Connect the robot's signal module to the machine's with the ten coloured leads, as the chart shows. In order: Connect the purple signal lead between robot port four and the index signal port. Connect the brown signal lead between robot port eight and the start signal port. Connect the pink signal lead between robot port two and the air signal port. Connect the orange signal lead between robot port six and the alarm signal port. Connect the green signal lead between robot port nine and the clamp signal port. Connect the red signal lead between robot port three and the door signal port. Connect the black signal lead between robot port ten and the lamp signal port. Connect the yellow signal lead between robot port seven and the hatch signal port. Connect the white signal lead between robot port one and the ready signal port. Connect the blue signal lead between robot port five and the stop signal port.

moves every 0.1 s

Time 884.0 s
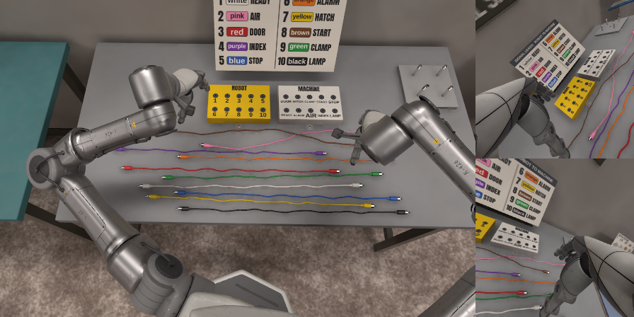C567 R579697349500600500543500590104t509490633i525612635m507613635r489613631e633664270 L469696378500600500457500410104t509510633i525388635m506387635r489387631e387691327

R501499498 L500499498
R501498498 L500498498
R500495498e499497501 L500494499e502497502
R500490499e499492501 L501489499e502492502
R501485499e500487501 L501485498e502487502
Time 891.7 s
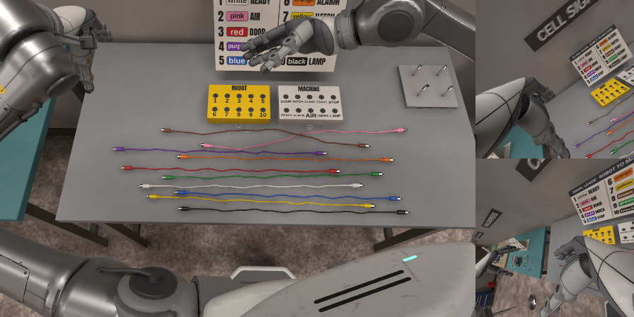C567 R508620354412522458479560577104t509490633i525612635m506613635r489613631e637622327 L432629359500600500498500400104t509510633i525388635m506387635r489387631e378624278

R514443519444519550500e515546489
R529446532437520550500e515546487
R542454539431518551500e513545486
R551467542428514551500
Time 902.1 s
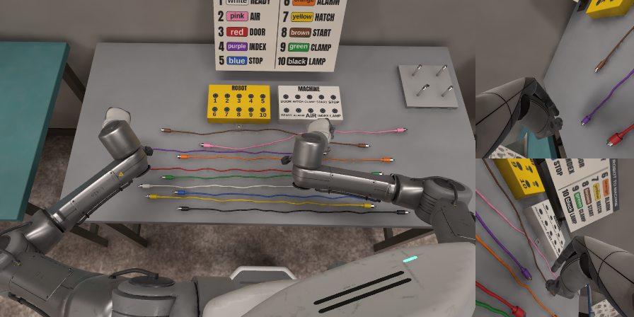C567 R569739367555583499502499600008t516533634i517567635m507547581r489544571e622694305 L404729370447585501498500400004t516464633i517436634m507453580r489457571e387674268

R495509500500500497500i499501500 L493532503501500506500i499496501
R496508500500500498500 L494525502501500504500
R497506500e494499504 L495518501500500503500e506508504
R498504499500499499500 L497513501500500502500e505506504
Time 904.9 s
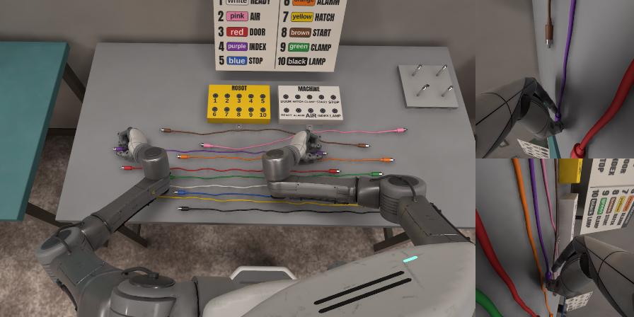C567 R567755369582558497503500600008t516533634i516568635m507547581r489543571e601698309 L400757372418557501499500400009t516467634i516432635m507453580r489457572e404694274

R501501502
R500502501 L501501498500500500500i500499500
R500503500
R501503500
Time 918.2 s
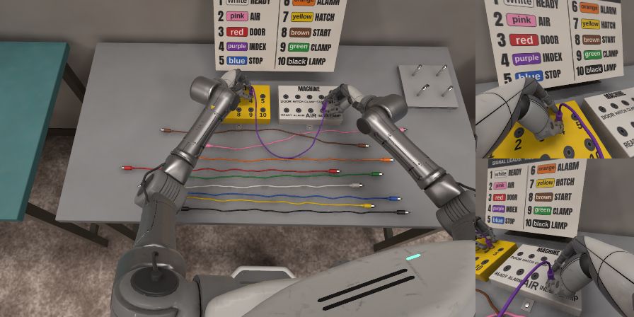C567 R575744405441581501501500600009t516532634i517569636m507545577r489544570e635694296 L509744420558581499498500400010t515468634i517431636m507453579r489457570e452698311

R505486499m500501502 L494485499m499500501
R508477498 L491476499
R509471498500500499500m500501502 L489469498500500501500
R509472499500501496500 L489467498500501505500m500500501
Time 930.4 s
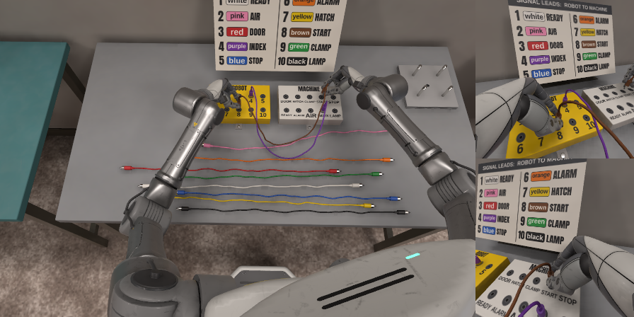C567 R575738419441581501502499600001t516537634i520561637m507549568r489547560e629688307 L499738406558582499498500400002t516463634i517438636m507451567r489454560e442706296

R500499498
Rt504516495i496483493
Rt504516495i500483494
Rt505516495i501484494
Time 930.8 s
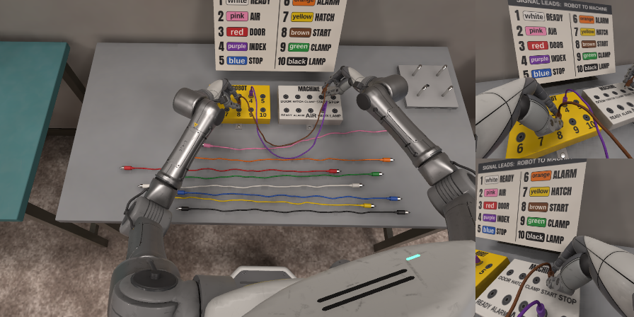C567 R575738418442581502502499600002t516537635i518561637m507549568r489547560e629688307 L499739406558582499498500400002t516463635i517438636m507451567r489454560e442706296

Rt505516495
R499498498t505516495
R498498498t505516495
Rt505516495
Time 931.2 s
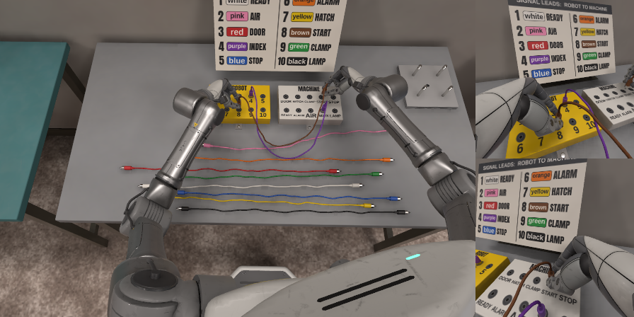C567 R575738418442581502502499600002t516537635i517561637m507549568r489547560e629688307 L499738406558582499498500400002t516463635i517438636m507451567r489454560e442706296

Rt505516495
Rt505516495
Rt505516495
R500501499t505516495 L499500499499500500500
R499504500499500500500t505516495 L499502499498500500500
R499506500t505516495 L499503500
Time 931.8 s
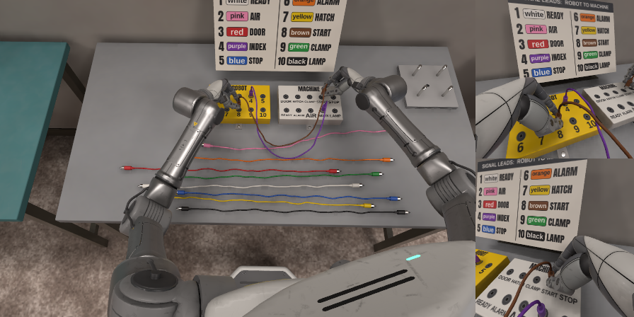C567 R575740419442581501502500600002t516537635i517561637m507549568r489547560e628688307 L498739406558582498498498400002t516463635i517438636m507451567r489454560e442706297

R499504500t505516495 L500503500
R500503498t505516495 L500503499
R499503498t505516495 L500503498
R500504498t505516495i503484495 L500503498
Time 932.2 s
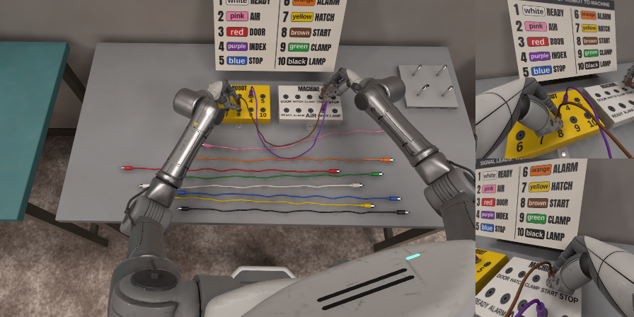C567 R575741419442581501502500600002t516537634i517561637m507549568r489547560e627688308 L498741406558582498498498400002t516463635i517438636m507451567r489454560e442706297

R499504498t505516495 L500504499
Rt505519494i503481493r500500501 Lt503484495i502516495m500500501
Rt505521493i503478491 Lt504481493i503519493
R500502499t506524491i504475489 L500502499t504478492i504522491
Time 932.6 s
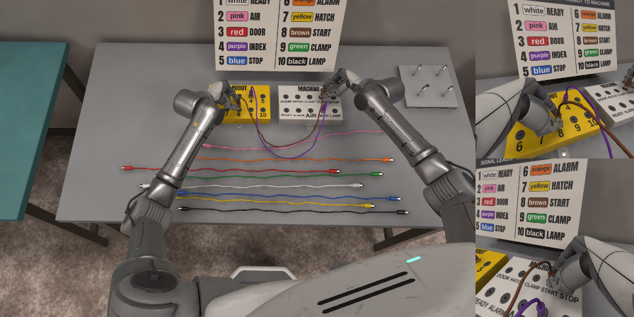C567 R575742419441581501502500600001t516537634i517561637m507549568r489547560e627688308 L498741406558582498498499400001t516462634i517438636m507451568r489454560e443706297

Rt506527489i505473488 Lt504476491i504524490
Rt507530488i506470487 Lt504473489i505527488
Rt507531487i505469485 Lt505471488i505529486
Lt505471488i503530485
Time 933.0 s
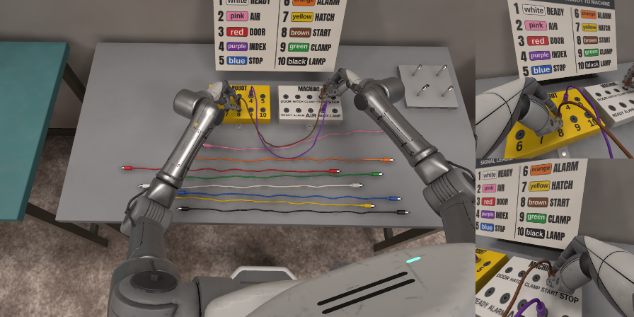C567 R575742419442581501502500600001t516538634i517561637m507549568r489547560e627688308 L498742406558582498498499400001t516462634i518439636m507451568r489454560e443706297

Rt506530487 Lt505471488i505529486
R500503498 L500503498
R501505497 L500504498
R501507497 L500506498
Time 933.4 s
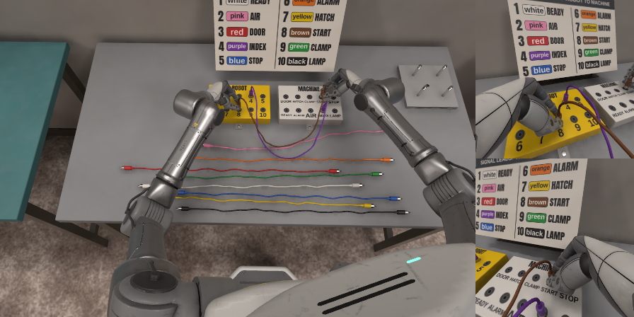C567 R575742419441581501502500600001t516538634i517561637m507549568r489547560e627688308 L498742406558582498498499400001t516462634i517439636m507451568r489454560e443706297

R501508498 L500508498
R500509498 L500509498
R500510498 L500510498
R500510498 L501510499
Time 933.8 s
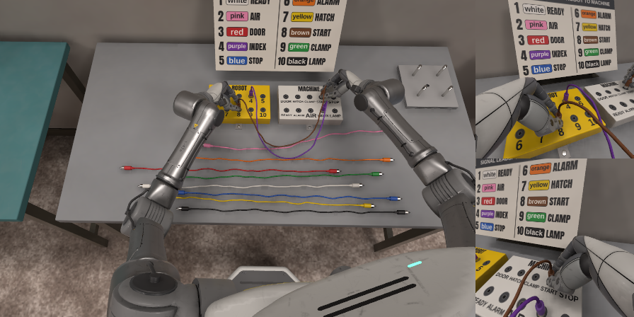C567 R575743419441581502502499600001t517538634i517561637m507549568r489547560e626688308 L498743406558581498498499400001t516462634i517439636m507451568r489454560e443706297

hold
L501506499
hold
R500505498 L500504498
R500502498 L500502498
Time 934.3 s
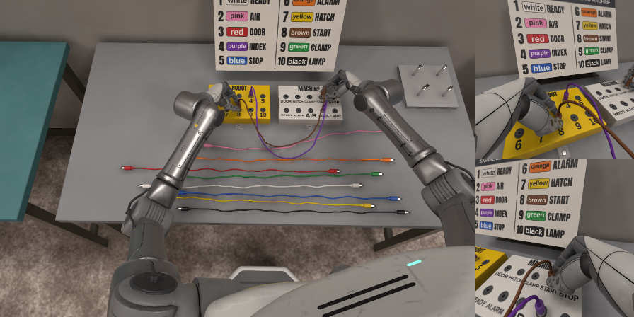C567 R575744419441581501502500600001t516538634i517561637m507549568r489547560e626689308 L498743406558581498498499400001t516462634i517439636m507451568r489454560e443706297

L500501498
R500502498
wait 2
R500502498500500500500t505521492i504477491 Lt504479492i504520491
Rt501506498i501493498 Lt501494498i501506498
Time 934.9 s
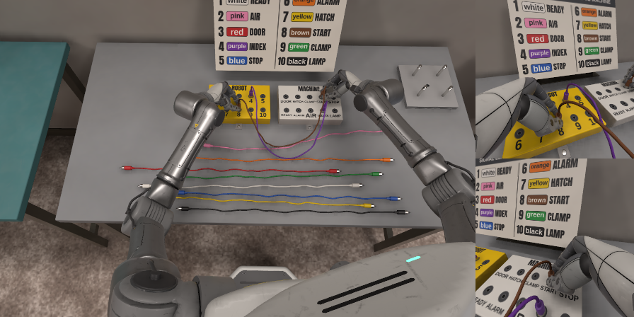C567 R575744419441581501502500600001t516538634i517561637m507549568r489547560e626689308 L498743406558582498498499400001t516462634i517439636m507451568r489454560e443706297

Rt500499500i501500500 Lt500501500i499500500
Ri500501500 Li499500500
Lt500501500i499500500
Rt500499500i500500499 Lt500501500
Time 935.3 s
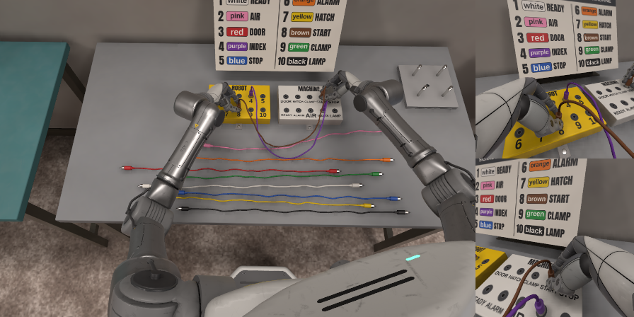C567 R575744419441581501502500600004t516536635i517563637m507549568r489547560e626689308 L498744406558582498498498400004t516464635i517436637m507451568r489454560e443706296

Rt500497499i500503499 Lt499503500i499498499
Rt499494500i499508499m500500502r500498503 Lt499506500i499493499m500500502r500502504
Ri499508499m500498508r500497507 Lt499504500i499493498m500502507r500503507
Rt500498500i499503499m500499505r500497507 L500499499t500501500i500496500m500501504r500502508
